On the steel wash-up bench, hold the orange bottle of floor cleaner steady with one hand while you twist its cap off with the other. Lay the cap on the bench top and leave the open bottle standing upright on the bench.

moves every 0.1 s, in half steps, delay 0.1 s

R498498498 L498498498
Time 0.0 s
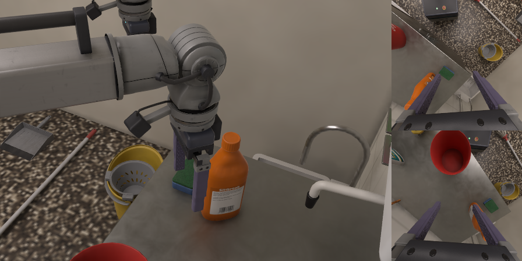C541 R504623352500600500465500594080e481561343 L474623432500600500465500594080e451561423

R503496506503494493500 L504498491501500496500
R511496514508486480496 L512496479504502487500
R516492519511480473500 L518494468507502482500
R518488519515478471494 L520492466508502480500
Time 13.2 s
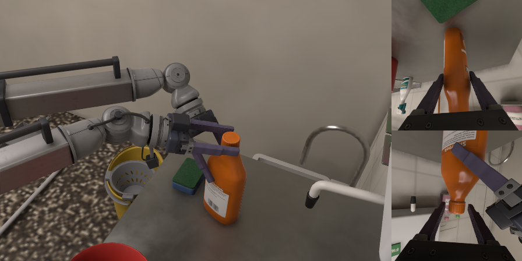C541 R529638397597521510490500599055e448625376 L526666399549565442576500565060e471625426

R500498498500500500460
R500496498500500500460
hold
R498496498500500500460
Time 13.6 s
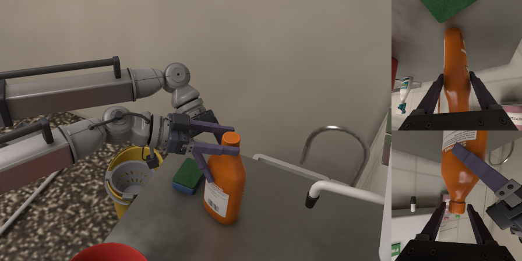C541 R530638397597521510490500599047e448625376 L526666399549565442576500565060e471625426

R498498498500500500461
R498498498500498500500
R498496500500484500500
R496498503500470500500
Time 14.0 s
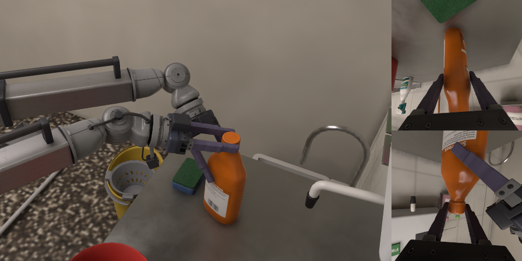C541 R529638397597521511489500599038e448625376 L526666399549565442576500565060e471625426

R496498503500460500500
R496498503500460500500
R496498503500466500500
R496498503500472500500
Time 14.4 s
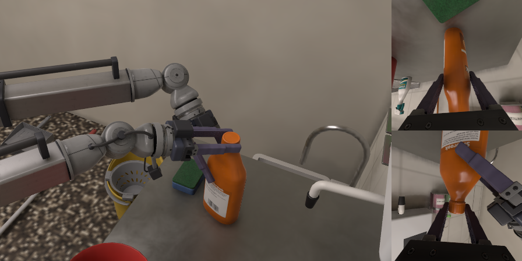C541 R529638398593521531468500595038e450625365 L526666399550566443575500566060e471625426

R496498503500478500500
R496498501500480500500
R496498501500480500500
R496498501500480500500
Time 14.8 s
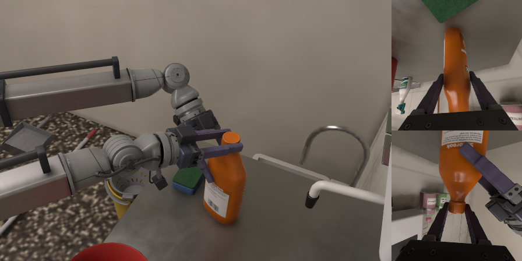C541 R529638398587521546453500588038e453625357 L526666399549566443576500565060e471625426

R496498501500478500500
R496498501500478500500
R496500501500476500500
R496500503500470500500
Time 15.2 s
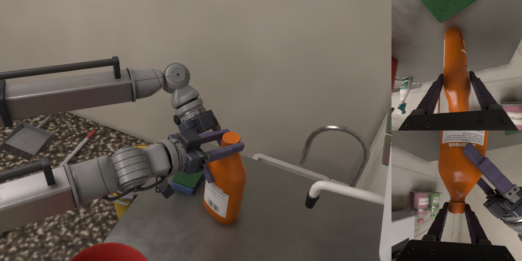C541 R529638398579520558441500581038e457625351 L526666399549565442576500565060e471625426

R496498503500462500500
R494498503500460500500
R494498501500460500500
R494498501500460500500
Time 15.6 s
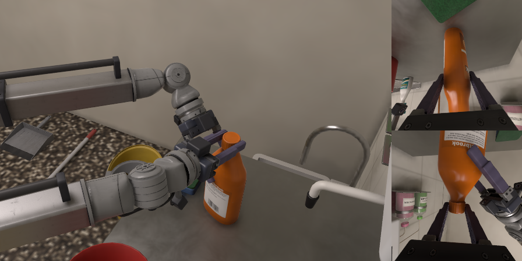C541 R529638399563520575423500564038e466625342 L526666399549566442576500565060e472625426

R494498501500460502500
R494498501500460502500
R494498501500460500500
R494498501500460500500
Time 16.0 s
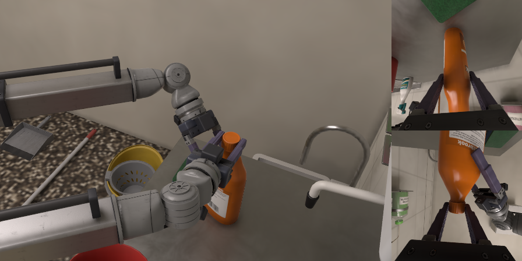C541 R528637399539520590408500540038e479625335 L526666398549566442576500565060e472625426

R494498501500462502500
R496498501500460502500
R494498501500460502500
R496498499500460502500
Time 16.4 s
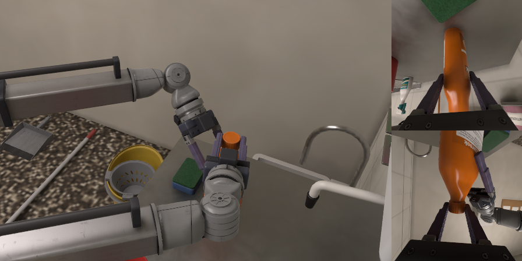C541 R527637400513520597401501513038e495625332 L526666398549566442576500565060e472625426

R494498499500462502500
R496498499500460502500
R496498499500468502500
hold
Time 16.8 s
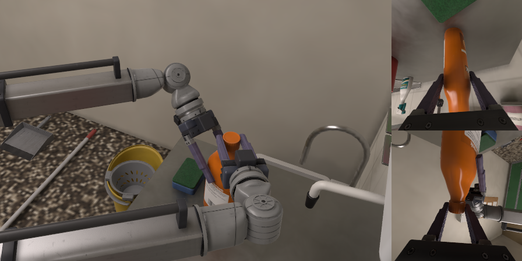C541 R527637400489520597401501488038e511625333 L526666398549566442576500565060e472625426

hold
hold
R500498500500500500500
hold
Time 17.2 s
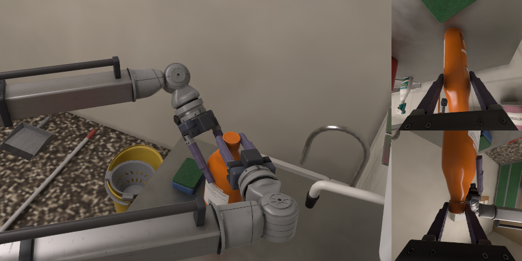C541 R526637399478520595403501477038e516625334 L526666398549566442576500565060e471625426

hold
hold
R498498498500500500500
hold
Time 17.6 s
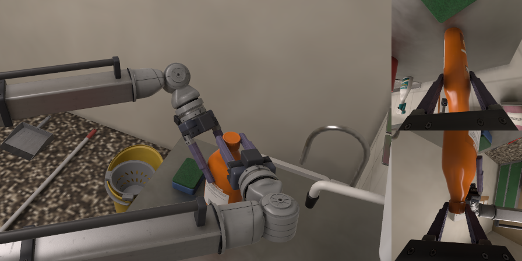C541 R526637399478520595403501477038e516625334 L526666398549566442576500565060e472625426

hold
R500498500
R498498498500500500500
hold
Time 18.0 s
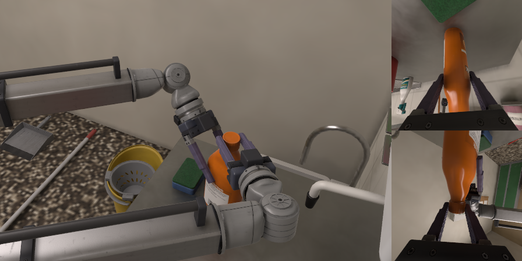C541 R526637399477520595403502477038e516625334 L526666398549565442576500565060e471625426

hold
hold
R498498498500500500518
hold
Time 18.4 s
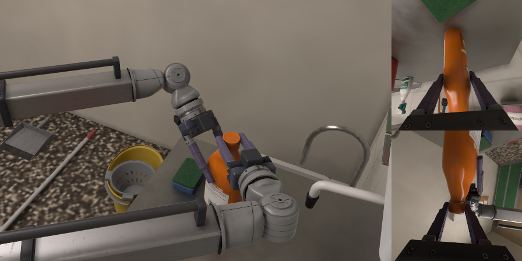C541 R526637399478520595403502477038e516625334 L526666398549565442576500564060e471625426

hold
hold
hold
hold
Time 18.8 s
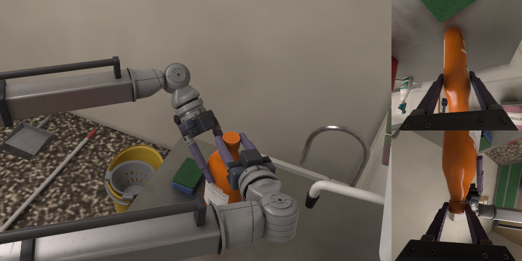C541 R526637399478520595403502477045e516625334 L526666398549565442576500564060e472625426

R498496500
hold
R498496500500502502500
R500496500499516504500
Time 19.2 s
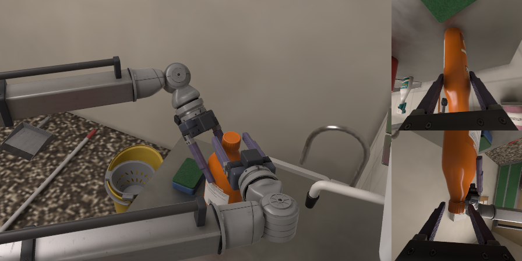C541 R526637399477520595403502477056e516625334 L526666399549565442576500564060e472625426

R502498500499530504500
R500498498500538502500
R502496498500540500500
R502496500500542500500
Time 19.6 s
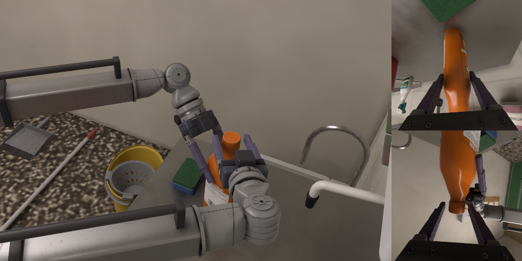C541 R527638399494520598400500493056e506625332 L526666398549565442576500564060e472625426

R502496500500540500500
R500496498500540498500
R502496498500540498500
R500496498500540500500
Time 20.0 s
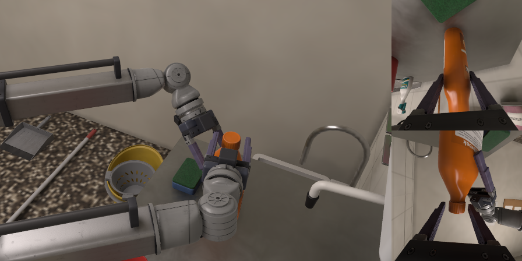C541 R528637399522520596402500522056e490625333 L526666398549565442576500565060e472625426

R502496498500540500500
R499496496500540500500
R501496496500540500500
R500496498500540500500
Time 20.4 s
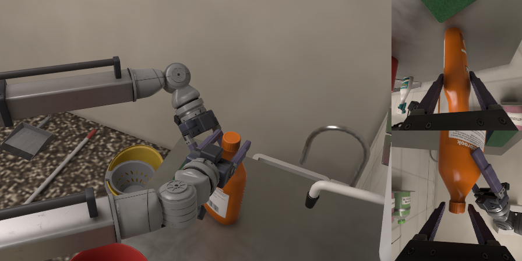C541 R528637399547520586412500548056e475625337 L526666398549565442576500565060e472625426

R502498498500540500500
R501498496500540500500
R501498496500540500500
R499496496500534500500
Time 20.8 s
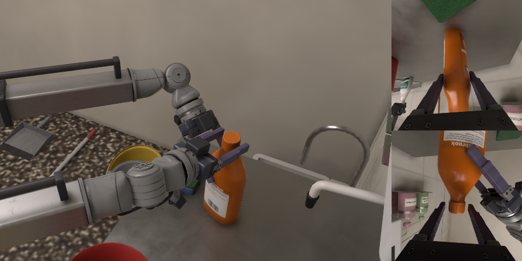C541 R529638399569520569429500571056e462625345 L526666398549565442576500565060e472625426

R498496498500526500500
R499498496500520500500
R499496496500520500500
R499496496500518500500
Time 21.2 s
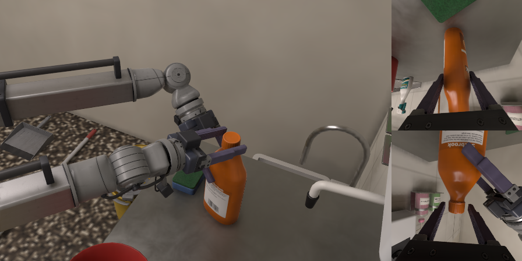C541 R529638398581520555444500583056e456625353 L526666398549565442576500565060e472625426

R498498498500518500500
R499498496500518500500
R499496496500520500500
R501498494500522500500
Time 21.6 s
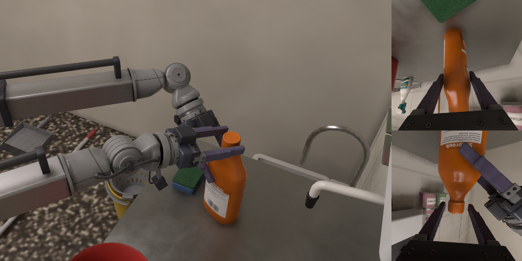C541 R529638398588520544456500590056e452625358 L526666398549565442576500565060e472625426

R499496496500528500500
R499496496500534500500
R499494494500540500500
R499494494502536498500
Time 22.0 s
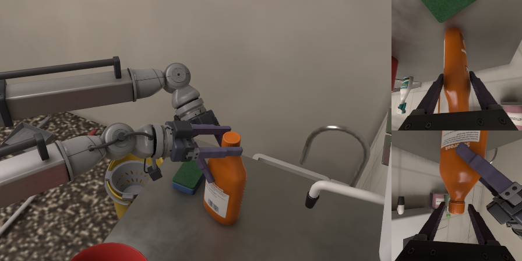C541 R529638398594521526473500596056e449625367 L526666398549565442576500565060e472625426

R497492496502522498500
hold
R499496496500502500500
R500498498500500500460
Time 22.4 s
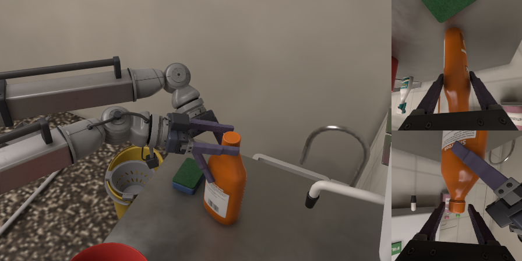C541 R529637397598520510490500599056e448625376 L526666398549565442576500565060e472625426

R498498498500500500460
R498496498500500500460
R498496498
hold
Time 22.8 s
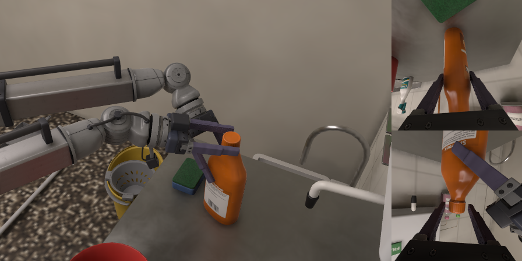C541 R529637397598520510490500599055e448625376 L526666398549565442576500565060e472625426

R498496498500500500460
R498496498500500500490
R498496498500500500490
R498496498500494500490
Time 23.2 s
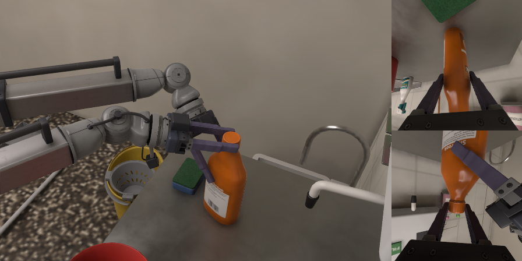C541 R529637397598520510490500599038e448625376 L526666398549565442576500564060e472625426

R498498500500480500500
R498498500500468500500
R498500500500464500500
R496500503500466500500
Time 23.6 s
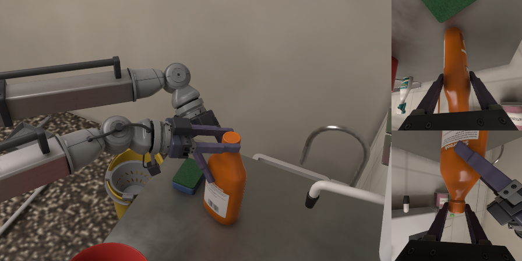C541 R529637397595520525474500597038e449625369 L526666398549566442576500565060e472625426

R498500502500472500500
R498500500500478500500
R498500500500482500500
R498500500500482500500
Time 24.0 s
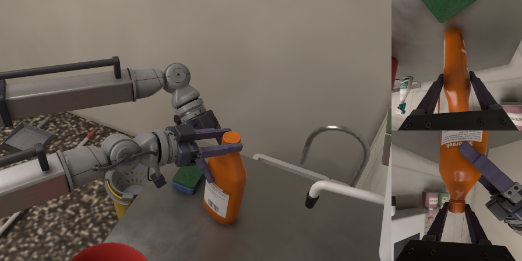C541 R529637398588520542457500590038e452625359 L526666398549566442576500565060e472625426

R498500500500482502500
R498500500500482500500
R498500500500480500500
R498500500500480500500
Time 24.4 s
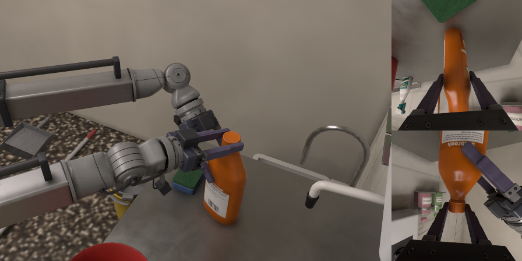C541 R529637398583520552447500585038e455625354 L526666398549566442576500565060e472625426

R498500500500476502500
R496500501500468502500
R496500501500462500500
R496498503500460500500
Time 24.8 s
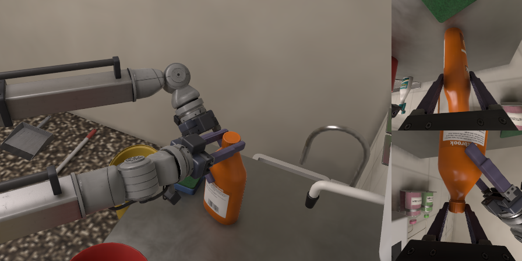C541 R529637399570520568430500572038e460625347 L526666398549566442576500565060e472625426

R496498503500460500500
R496498501500460500500
R496498501500460500500
R494498501500462500500
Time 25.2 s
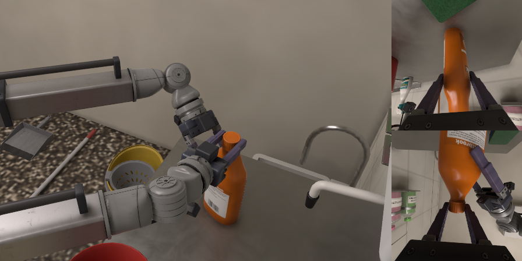C541 R528637399548519586413500549038e473625338 L526666398549566442576500565060e472625426

R494498501500462500500
R494498501500460500500
R496498501500460502500
R496498501500460500500
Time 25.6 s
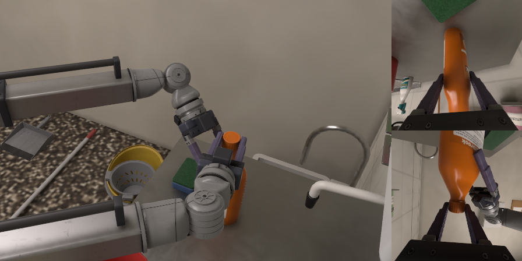C541 R528637399523519595403500523038e487625333 L526666398549566442576500565060e472625426

R494498501500460500500
R494498501500460500500
R494498501500462500500
R496498501500462500500
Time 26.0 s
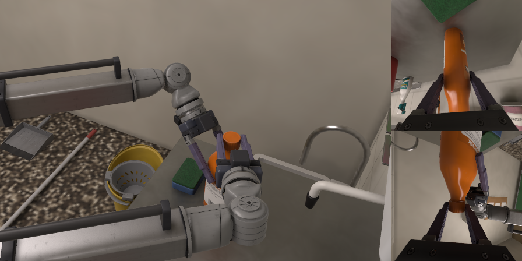C541 R527637399495519598400500495038e504625332 L526666398549566442576500565060e472625426

R496498499500468500500
hold
hold
hold
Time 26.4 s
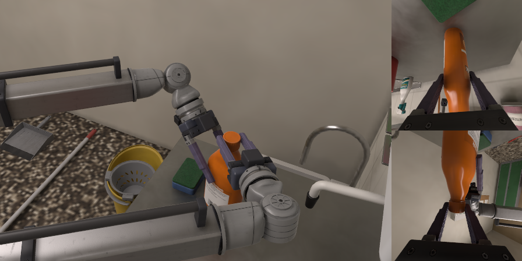C541 R526637399478519596403500477038e516625333 L526666398549566442576500565060e472625426

R500498500500500500500
hold
hold
hold
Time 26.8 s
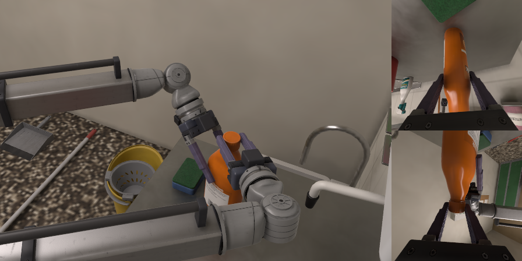C541 R526637399477519595403500477038e516625333 L526666398549566442576500565060e472625426

R498498500500500500518
hold
hold
hold
hold
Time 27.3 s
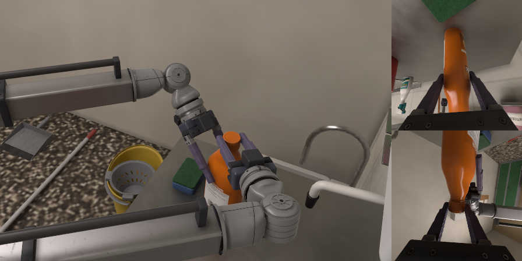C541 R526637399477519595403500477041e516625333 L526666398549566442576500565060e472625426

hold
R498496498500506500500
R500498500500522500500
R500498500500534500500
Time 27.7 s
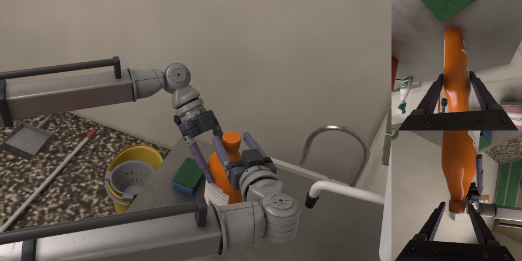C541 R527637399479519596402500478056e515625333 L526666398549565442576500565060e472625426

R500496500500540500500
R502496498500540500500
R502496498500540500500
R500498500500540500500
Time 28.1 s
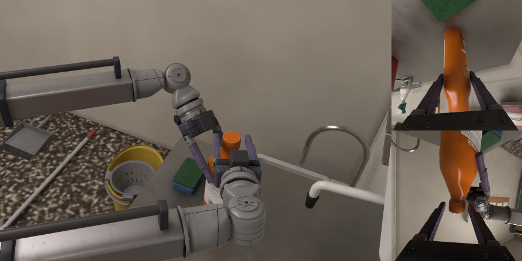C541 R527637399504519598400500504056e500625332 L526666398549565442576500565060e472625426

R500498500500540500500
R500496498500540500500
R501496496500540500500
R500496498500540498500
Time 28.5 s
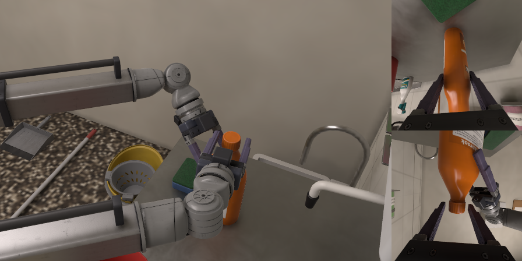C541 R528637399527520594404500528056e485625334 L526666398549565442576500565060e472625426

R502496498500542498500
R500496498500540500500
R499496496500540500500
R501498496500540500500
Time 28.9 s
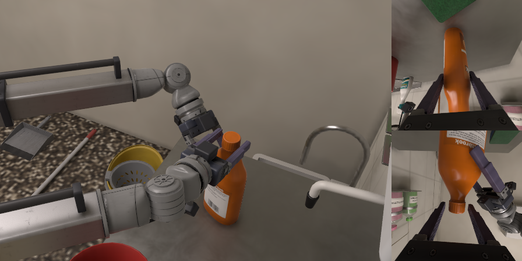C541 R528637399556519581418500557056e470625339 L526666398549565442576500564060e472625426

R501498496500540500500
R500498498500538500500
R498496498500530500500
R499496496500522500500
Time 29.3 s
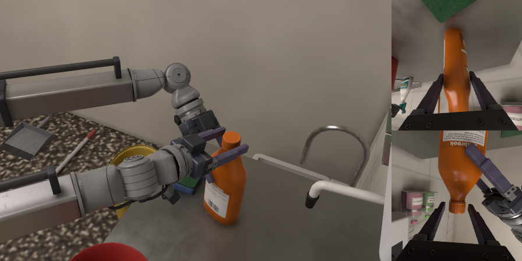C541 R529637398576520562436500577056e459625348 L526666398549565442576500564060e472625426

R499496496500520500500
R499498496500518500500
R498496498500518500500
R499498496500518500500
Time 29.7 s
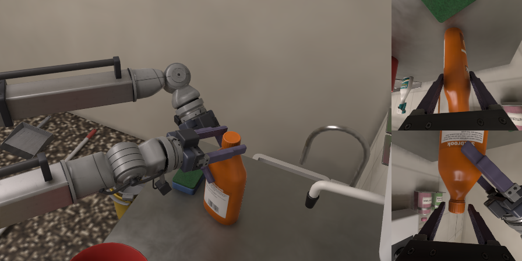C541 R529637398583519552447500585056e454625354 L526666398549565442576500564060e472625426

R500496498500518500500
R499496496500518500500
R499498496500524500500
R499496496500530500500
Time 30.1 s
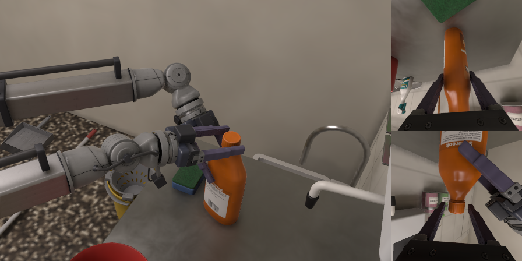C541 R529637398590520540459500591056e452625360 L526666398549565442576500564060e472625426

R501494496500536500500
R499494494500540500500
R499494494502534500500
hold
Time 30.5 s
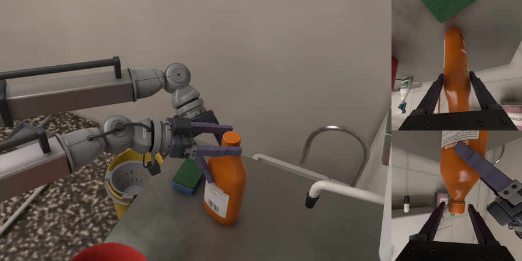C541 R529637397596520518482500598056e449625372 L526666398549565442576500564060e472625426

R497496496500506500500
hold
R498496500500500500460
R498496498500500500460
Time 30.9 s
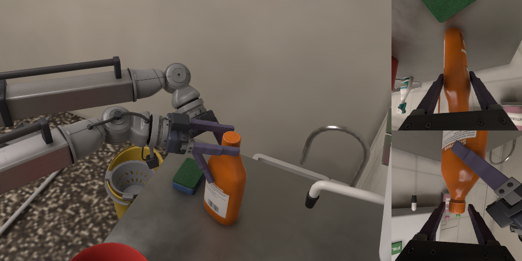C541 R529637397598520510490500600056e448625376 L526666398549565442576500564060e472625426

R498496498500500500460
hold
hold
R498496498500500500460
